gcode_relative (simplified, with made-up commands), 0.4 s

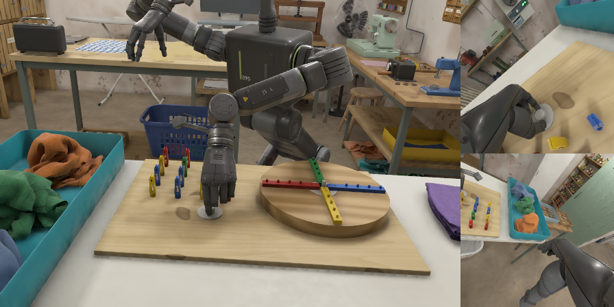R 437 -186 273, 0 0 -100, 100 0 0, 96, tips 15 -12 123, 21 106 124, 4 106 125, -13 107 122, -28 104 102. L 686 293 31, 0 0 -100, -81 -59 0, 11, tips 15 -29 125, 15 -66 126, 6 -44 74, -10 -40 67, -22 -39 59. Base. Camera 1253 773 510, -72 -55 -42, -62 78 4

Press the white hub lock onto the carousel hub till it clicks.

T1 G91 G1 X0.3 Y0.0 Z-0.1
T2 G91 G1 X-1.5 Y0.4 Z10.7 A0.0 B0.0 C0.0 S0.0
T2 M100 (thumb) 1.5 -13.5 -5.0
T2 M100 (index) 2.4 12.8 -4.9
T2 M100 (middle) 0.1 0.1 -3.1
T2 M100 (ring) 0.8 0.1 -2.4
T2 M100 (little) 0.2 -1.1 -2.2
